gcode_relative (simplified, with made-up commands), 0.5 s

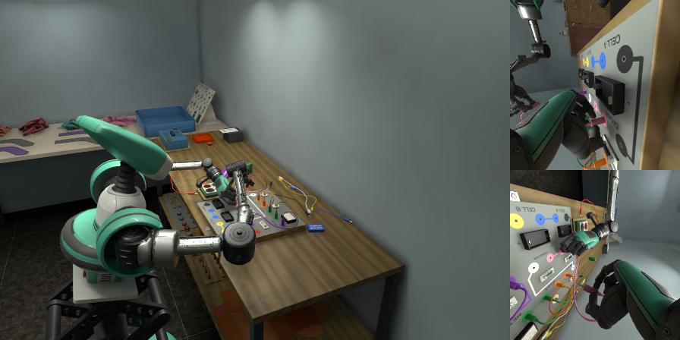R 584 111 1005, 75 19 -64, -24 97 0, 1, tips 20 34 106, 20 56 107, 7 45 63, -10 44 55, -22 42 51. L 574 244 846, 69 -33 -65, 43 90 0, 6, tips 16 -31 106, 18 -60 108, 6 -45 63, -10 -43 56, -22 -42 51. Base. Camera 38 -1128 1667, 38 83 -41, 91 -42 0

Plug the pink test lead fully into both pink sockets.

T1 G91 G1 X1.8 Y29.0 Z-21.5 A0.0 B0.0 C0.0 S0.0
T2 G91 G1 X-23.9 Y10.5 Z63.7 A2.3 B4.8 C6.4 S13.1
T2 M100 (thumb) 1.2 0.7 -0.2
T2 M100 (index) -0.5 -3.7 -0.5
T2 M100 (middle) 0.0 0.5 8.1
T2 M100 (ring) 0.2 1.2 6.2
T2 M100 (little) -0.1 1.4 5.6
